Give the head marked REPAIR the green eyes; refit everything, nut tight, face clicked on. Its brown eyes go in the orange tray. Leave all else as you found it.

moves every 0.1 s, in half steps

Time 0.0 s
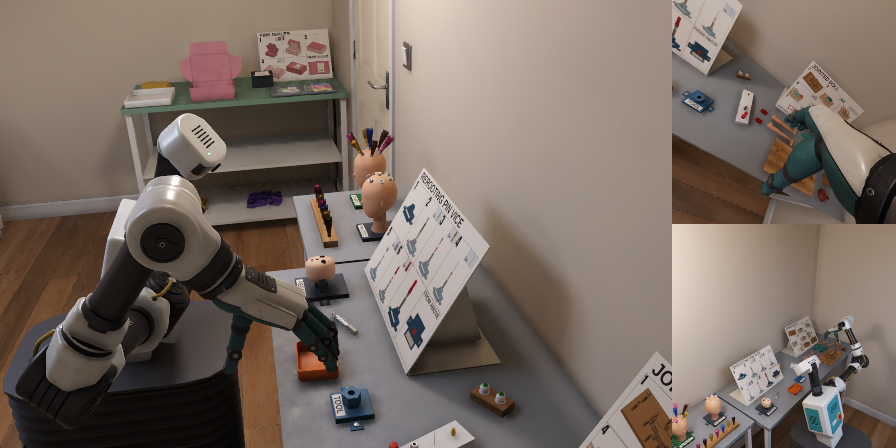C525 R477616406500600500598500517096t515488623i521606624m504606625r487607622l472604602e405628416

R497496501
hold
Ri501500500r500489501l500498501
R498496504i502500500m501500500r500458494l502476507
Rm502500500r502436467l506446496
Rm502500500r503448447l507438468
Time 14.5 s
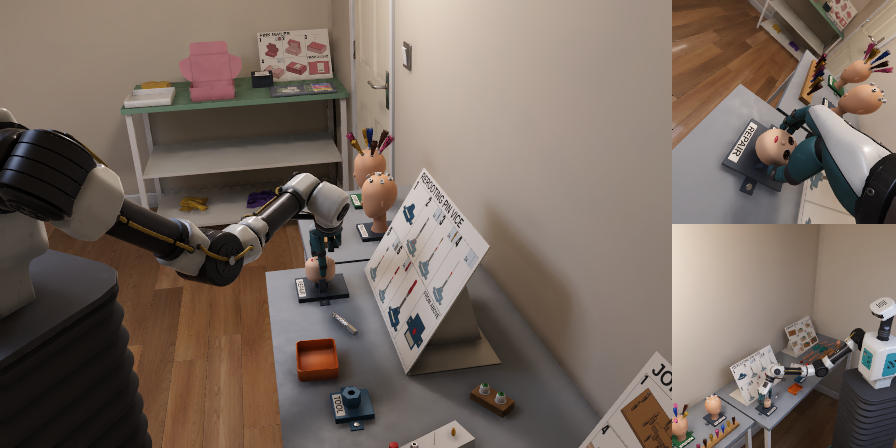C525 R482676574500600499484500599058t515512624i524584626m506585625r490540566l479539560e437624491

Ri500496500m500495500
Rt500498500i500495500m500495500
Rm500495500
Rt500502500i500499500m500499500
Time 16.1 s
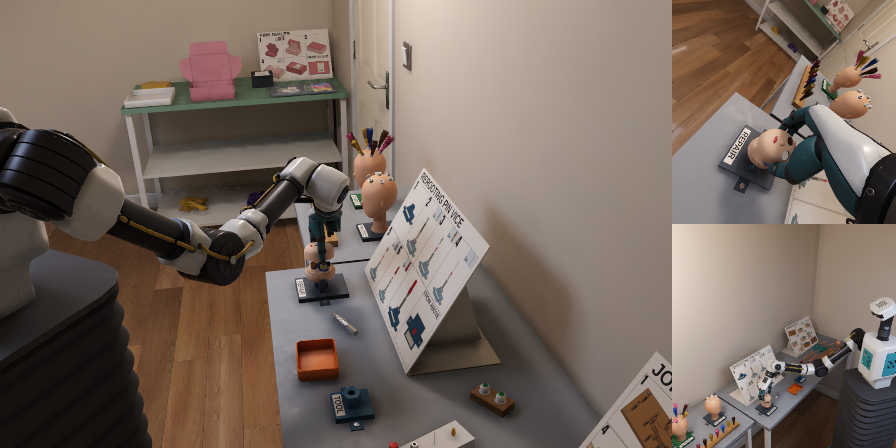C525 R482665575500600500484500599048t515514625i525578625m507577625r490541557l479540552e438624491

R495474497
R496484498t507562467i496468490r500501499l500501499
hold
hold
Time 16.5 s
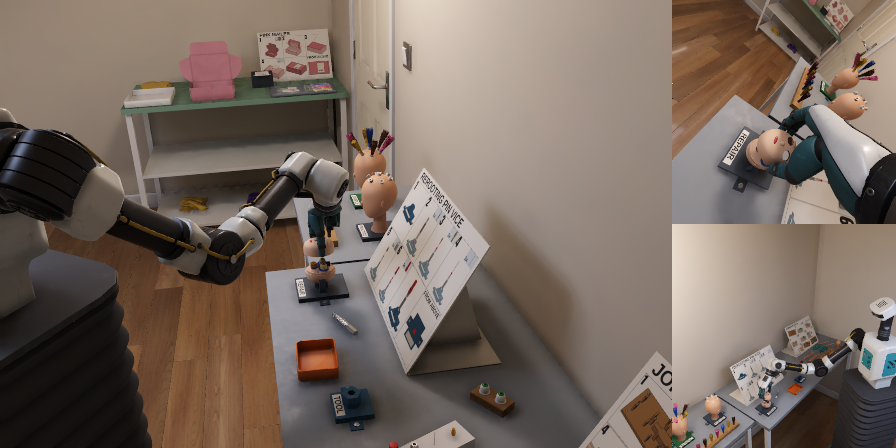C525 R482663575500600500484500599048t514514625i525578625m507577625r490541556l478541551e438624491

Rr499502499
R498496495
R505496480
R513498460
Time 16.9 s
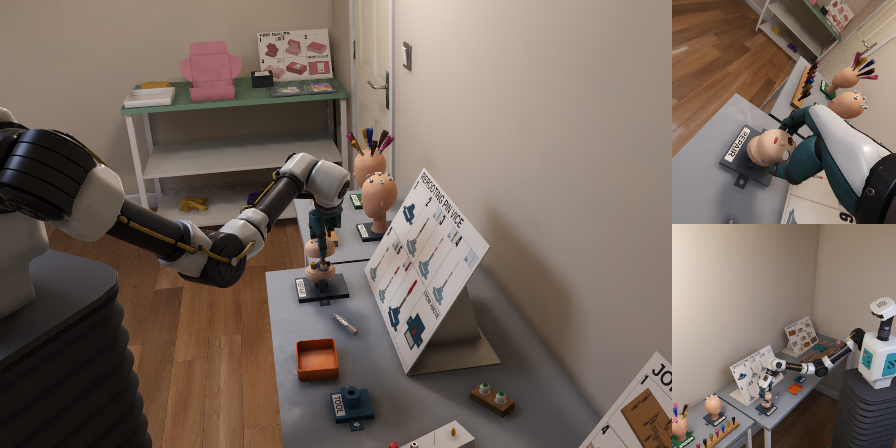C525 R483663572500600499484501599048t514514625i525578625m507577625r490543556l478541551e438624490

R522498437500502500500
R529498423
R532498416
R532498416498500499500
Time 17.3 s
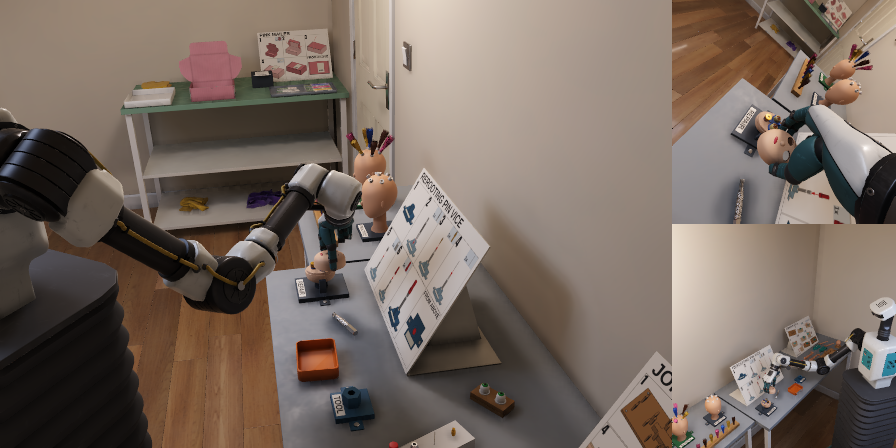C525 R490663556500600500485500599048t514514625i525578625m507577625r490543556l478541551e443630477

R532500416t510562467
R532500417
R532498416
R531498415
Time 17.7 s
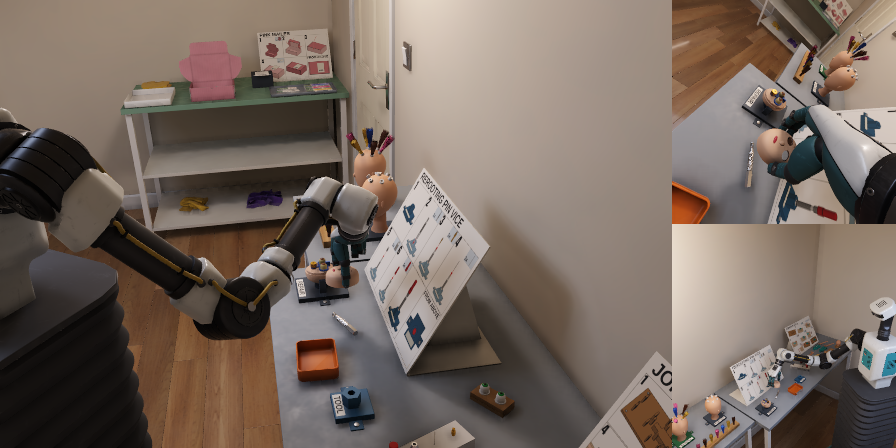C525 R497664539501600499485501599049t516514625i525578625m507577625r490543556l478541551e451631459

R531498415498502499500
R532498416
R532500417
R531508419
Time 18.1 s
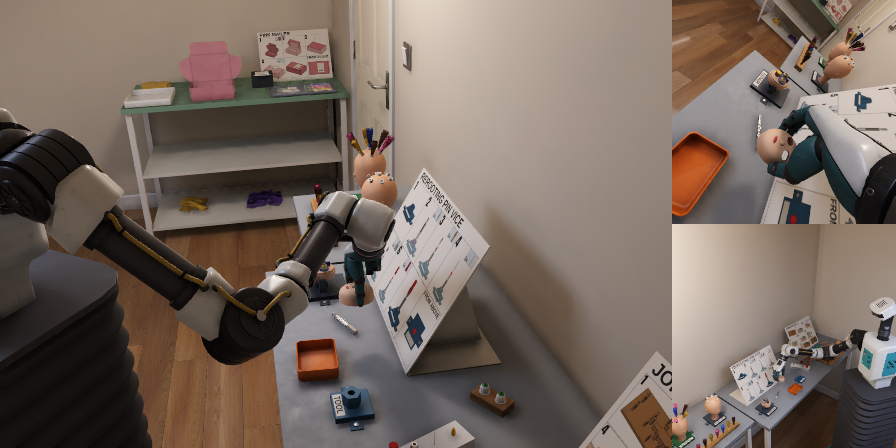C525 R504665521501600498486502599049t516514625i525578625m507577625r490543556l478541551e459626439

R525532434
R518556453
R508576475
R499580493498500499500
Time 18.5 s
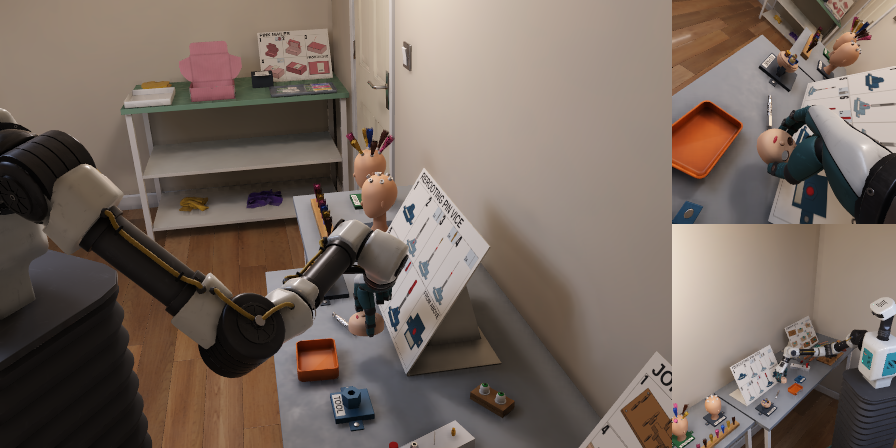C525 R507678513501600498486502599049t516514625i525578625m507577625r490543556l478541551e460623431

R496572500
R497556501
R498540499
R497524501
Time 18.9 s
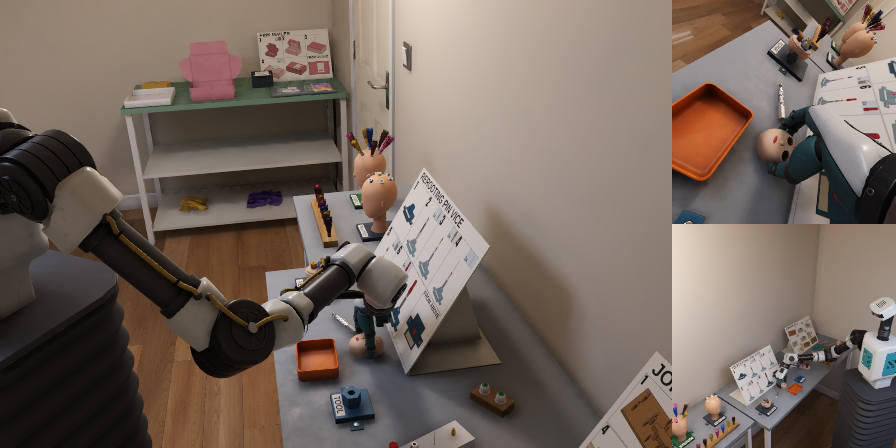C525 R507689513501600497486503599049t516514625i525578625m507577625r490543556l478541551e456628436

R498508499
R497500501
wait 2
R498500499t503536490i498483497m499484495
Rt500499500i500499500m500499500
Rt500498500i500502500m500502500
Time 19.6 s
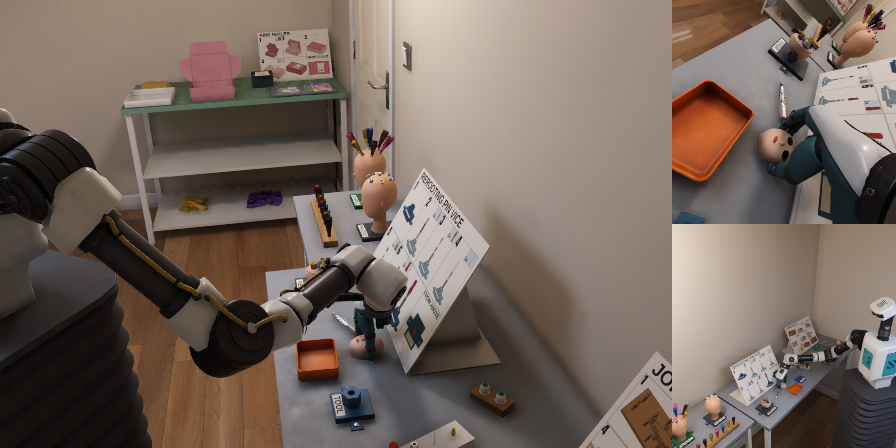C525 R507690513501600498486503599049t516513625i525578625m507577625r490543556l478541551e455629437

Rt500496500i500504500m500504500
Rt500490499i500511500m500510500r500499502l500499502
Rt499484498i499519500m500519500r501497503l500499504
Rt499491499i499518499m500518499r500499505l500499503
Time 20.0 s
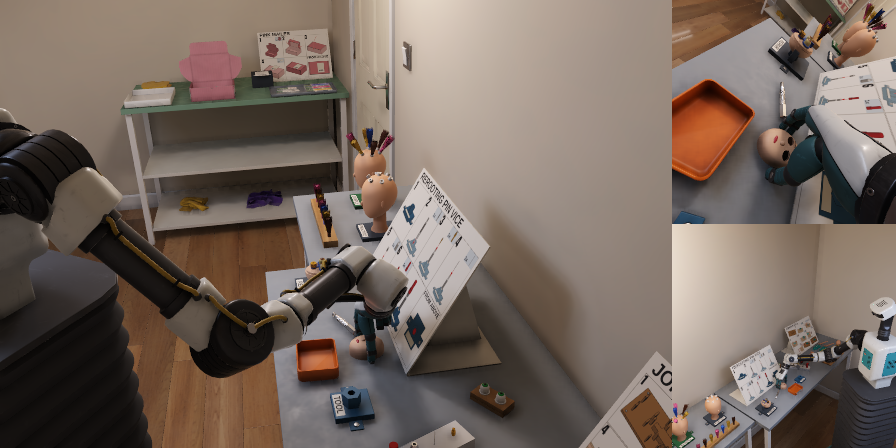C525 R507690513501600498486503599071t516502624i525589626m507587625r490542558l478541553e455629437

Rt499498500i499512499m500515499r500499503l501499505
R497488501t499504501i500498500m499509499r500500502
R497468501i500492501m499501501r500501504l501499504
R498446499m500494501r500501504
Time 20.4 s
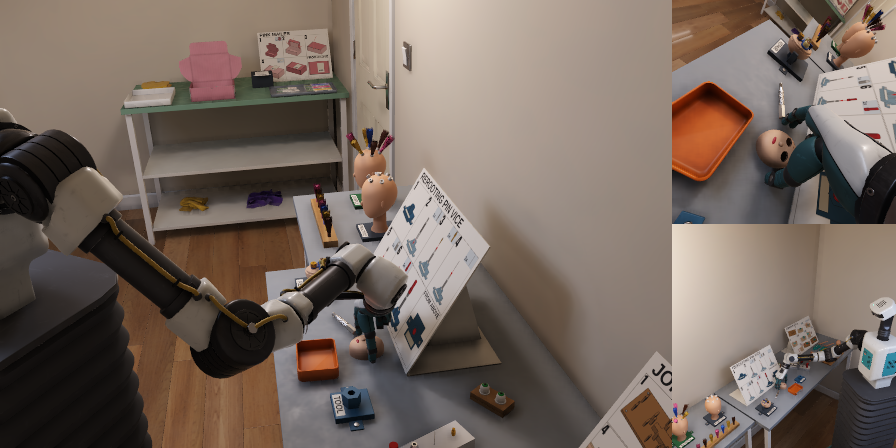C525 R507688513501600497486503599083t515501624i524596625m506602624r490541562l479539558e456628435

R498428499m500490501
R498418499r500500502l500500501
R497418501r500499501
R497428501m500498500
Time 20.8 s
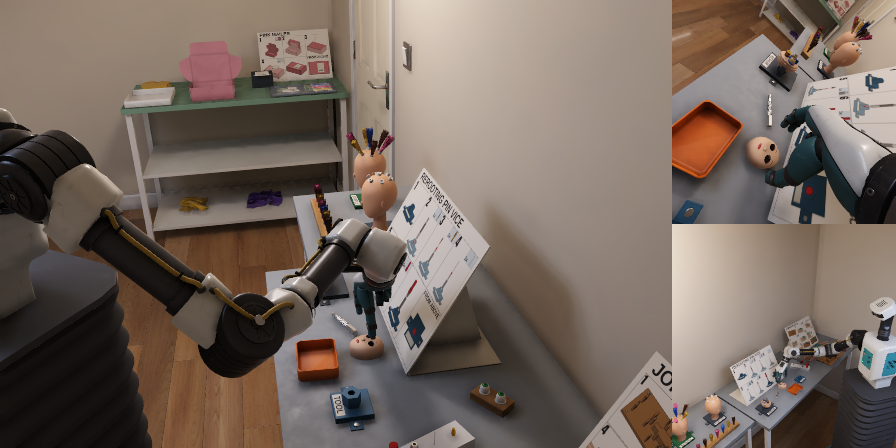C525 R507673513502600497486503599075t515502625i524592626m506592625r490541565l478539559e461622430

R497446501r500499501
R498468499t500501500
R498484499
hold
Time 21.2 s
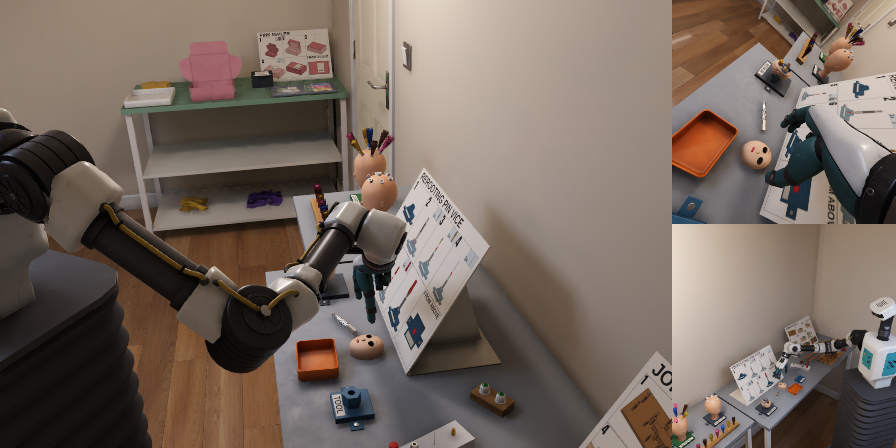C525 R507665513501600497486503599074t515502625i524592626m506591625r490540566l478539560e463619428

hold
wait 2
R497498501
R498498504
hold
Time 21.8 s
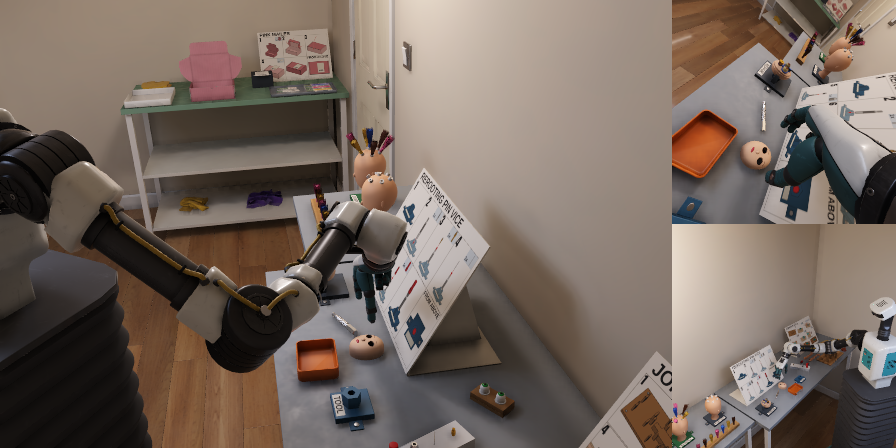C525 R507666513501600498486503599074t515502625i524592626m506591625r490540566l478539560e463619428

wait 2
Rt500499500m500499500
Rt501496500i498504500m499487497
Rt501491500i495509500m499465482
Rt500488499i492512498m500458463
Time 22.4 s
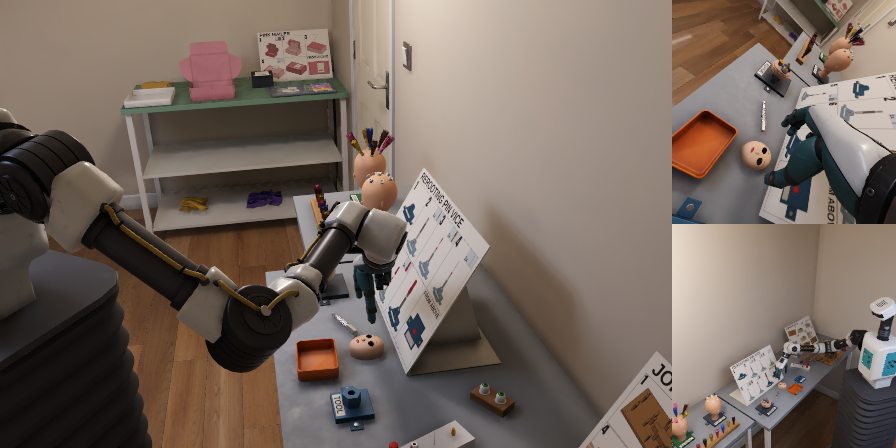C525 R507666513501600497486503599073t515498625i522596626m505576621r490540566l478539560e463619428

Rt500489498i493509498m501468454
hold
hold
Rt500499500m500499496
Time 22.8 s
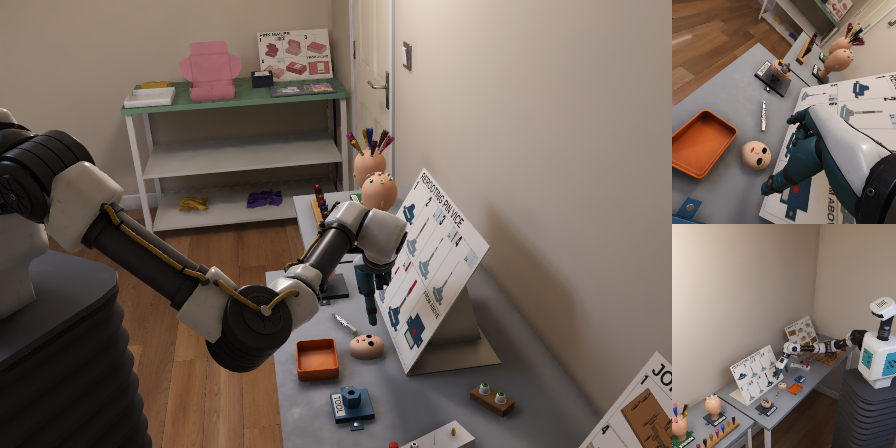C525 R507666513501600497486503599072t515488623i515606624m506544576r490540566l478539560e463619428

hold
R494496508t500516502i500489502
R487498522t500517501
R481498533502500501500t500514499i500487500
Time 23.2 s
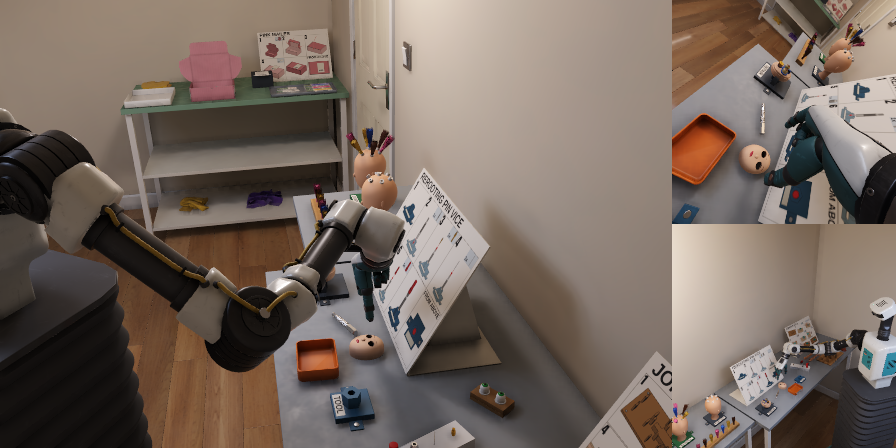C525 R506666516501600498486502599052t515502625i515595626m506544575r490540566l478539560e462621430

R479498539t500508494i500489493
R481498540t500510487i500489489
R479498539502500501500t501510484i501489483
R479498539t501510488i501490488
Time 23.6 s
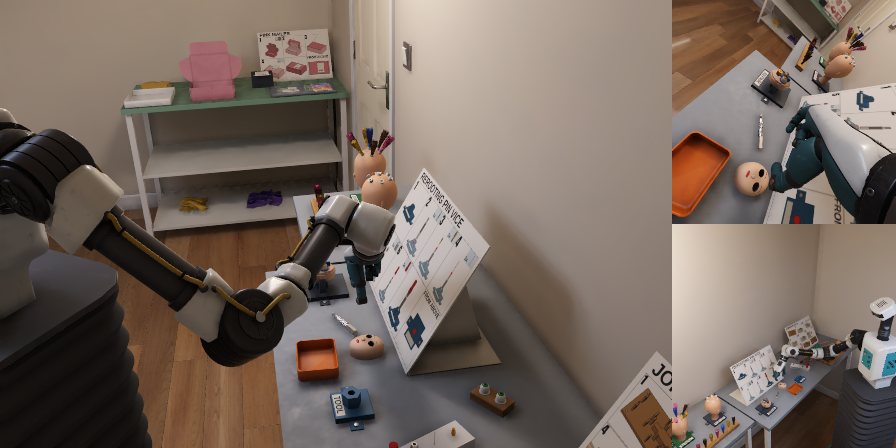C525 R502666524500600499486501599032t516514611i516579611m506544575r490540566l478539560e459626438

R479498539t501512493i501490493
R479498539t501510498i501490499
R482498538503500499500t501505499i501495500
R482498538i501495500
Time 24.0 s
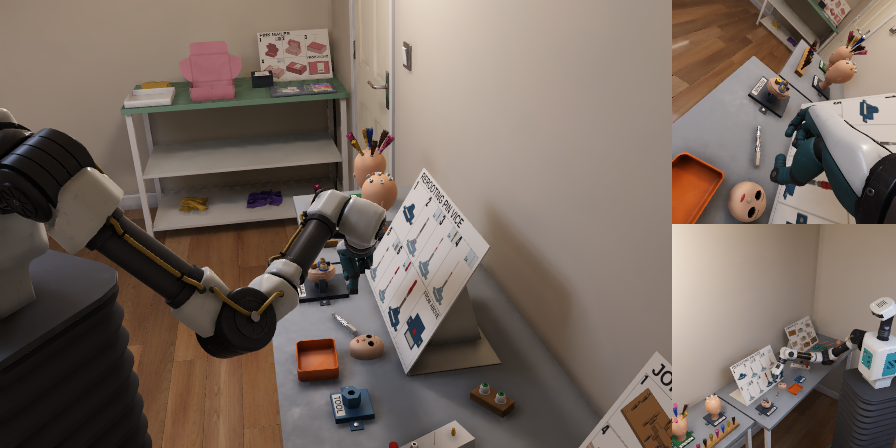C525 R498666532500600500486500599017t517524607i517569608m506544575r490540566l478539560e455629447

R479498539t500499500
R479496539
R479498539502500501500t500503500
R479498539t500503499i500497499m500500499
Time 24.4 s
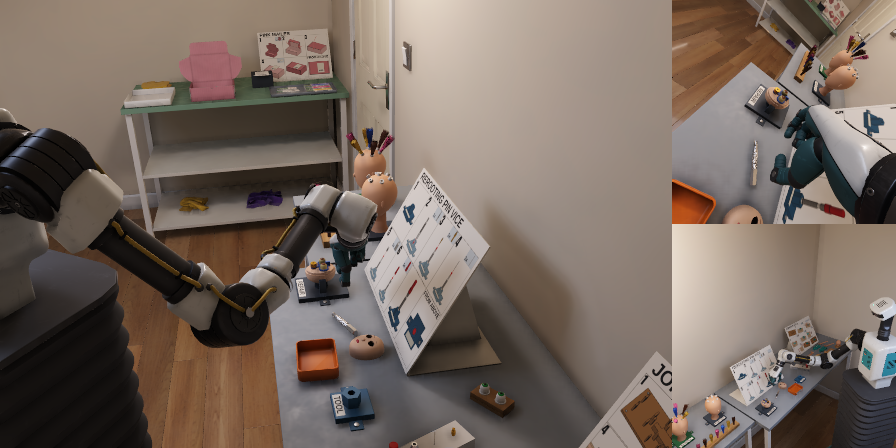C525 R495667540500600501486499599015t517525607i518567608m506544575r490540566l478539560e451632456

R480498537t501511496i502489495m500500497r500500498l501500498
R480496537503498499500t500503499i500496499m500500499r500500499l501500500
R480498537t500500501i499503501m500500501r500500501
R480498537r500500501l500500501
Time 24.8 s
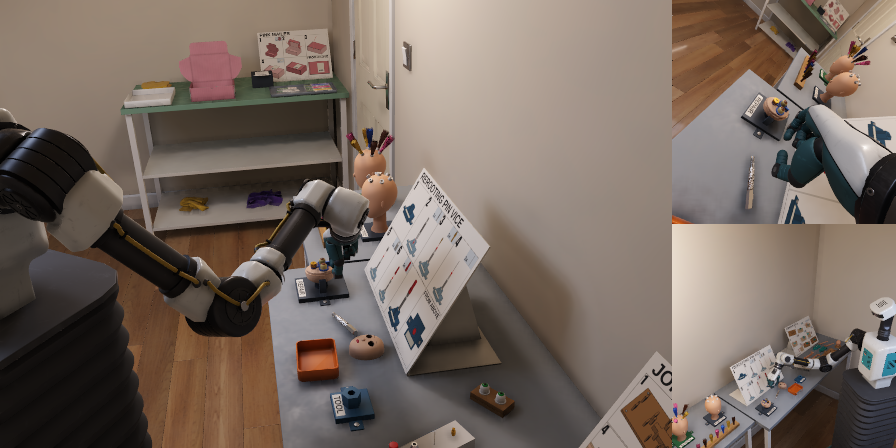C525 R491667548500600502485498599010t517529606i518564607m506543574r490540566l479539559e447633464

R479498539
R479496539502500501500
R480496537
R480496537503500499500
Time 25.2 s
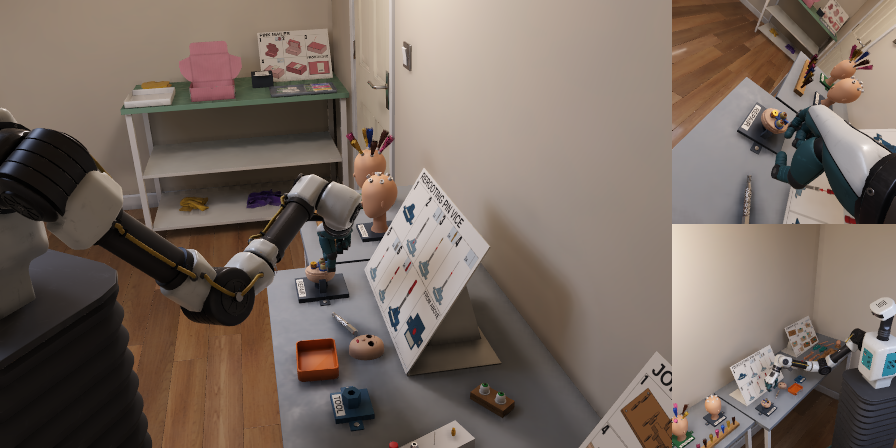C525 R487667556499600502485497599012t517528606i517566607m506544574r490540566l479539560e443632472

R480498537
R479498539
R479498539502500501500
R480496537
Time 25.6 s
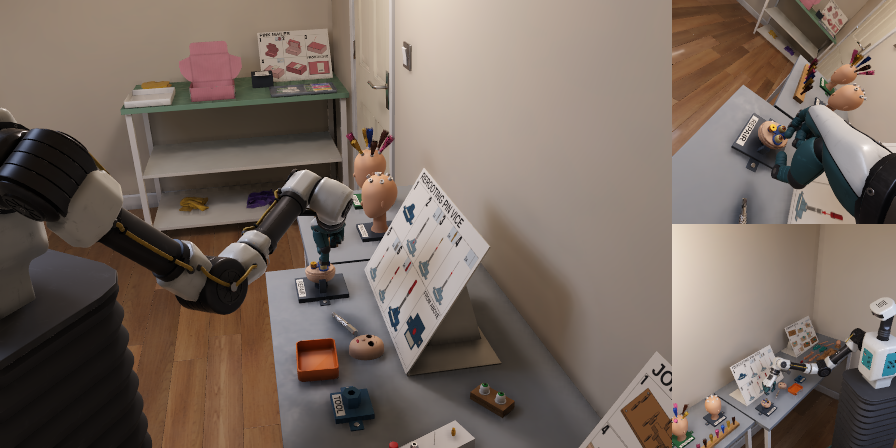C525 R483667565499600504485496599012t517528606i517566607m506544574r490540566l479539560e440631479

R480498537
R482496538503500499500
R480498537
R483504530
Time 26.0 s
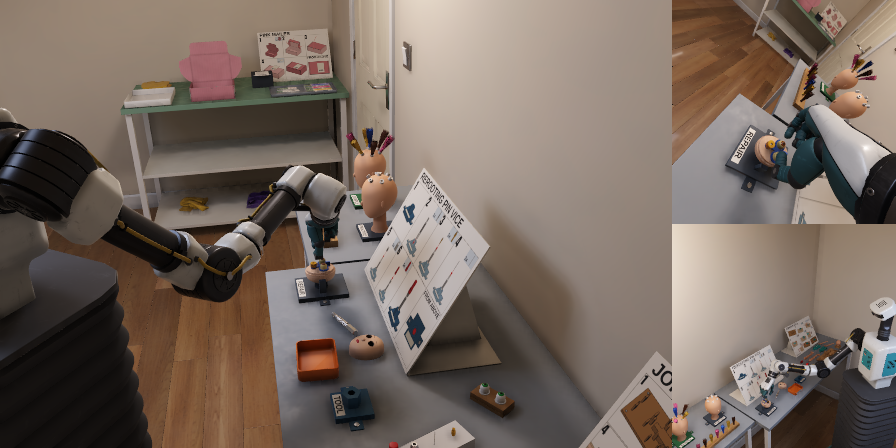C525 R480668573499600505485495599012t517528606i517566607m506544574r490540566l479539560e437629485

R487518518
R492520507
hold
R498498499
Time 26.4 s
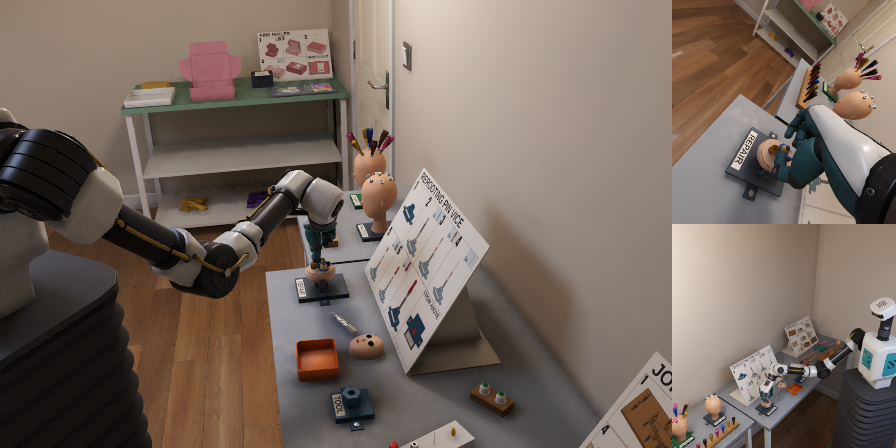C525 R479671574499600505485495599012t517528606i517566607m506544574r490540566l479539560e435628488

R498496499
hold
R498498499
R496512498
R496528498
R495532497
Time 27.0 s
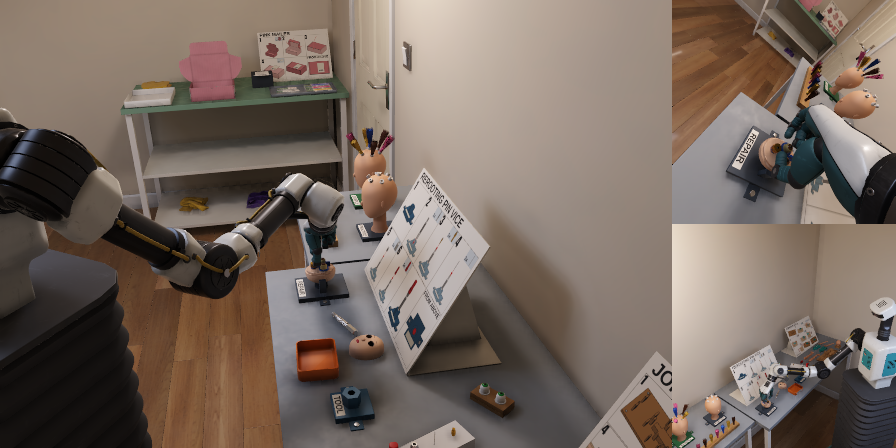C525 R479674574499600505485495599012t517528606i517566607m506544574r490540566l479539560e435628488

R496522498
R496510498
hold
hold
hold
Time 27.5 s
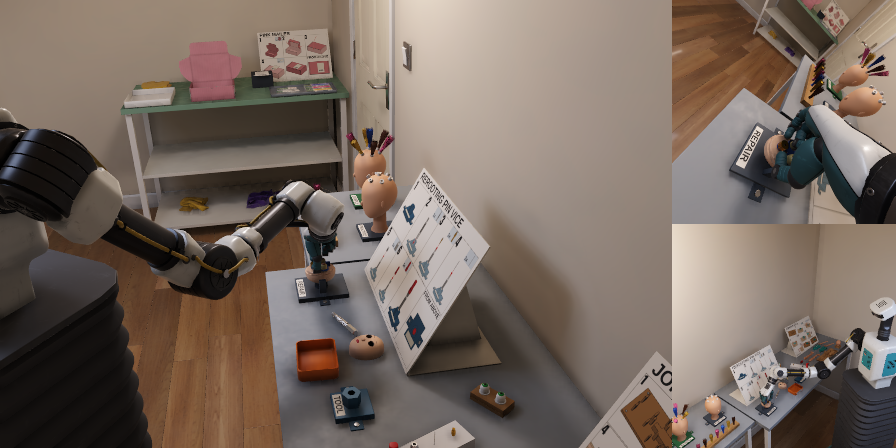C525 R479678574499600505485495599012t517528606i517566607m506544574r490540566l479539560e435629487

hold
Rt500505500i500495500
hold
hold
Ri500495500
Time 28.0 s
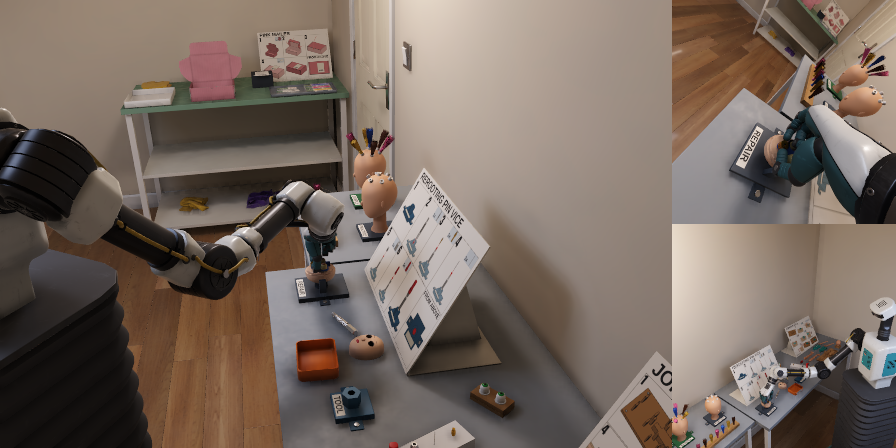C525 R479678574499600505485495599006t517532607i518562608m506543574r490540566l479539560e435629487

Rt500501500i500495500
Rt500498500
Rt500499499i500499499
R498498499t501502498i501498498m500500498r500500499l500500499
Rt501504498i501496497m500500497r500500497l501500497
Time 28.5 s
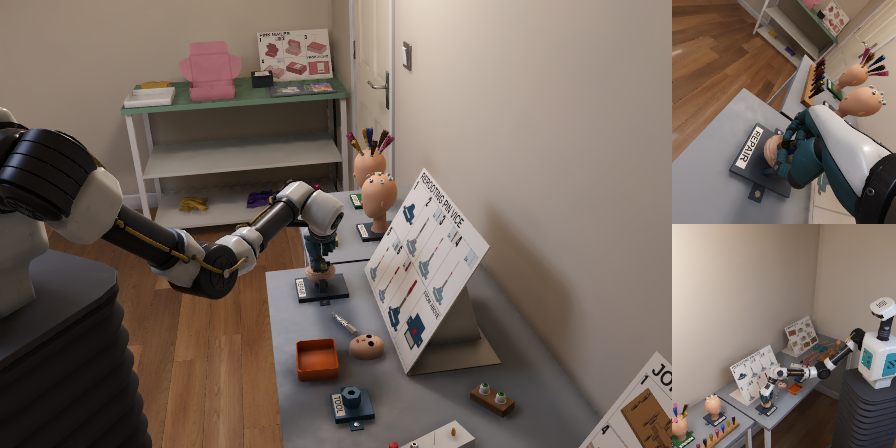C525 R479678574499600505485495599004t518532606i518559607m506544573r490540565l479539559e435629488

Rm500500497
Rt500503499i500495498m500500497r500500497
Rt500503499m500500497r500500497l500500497
Ri501495499m500500497
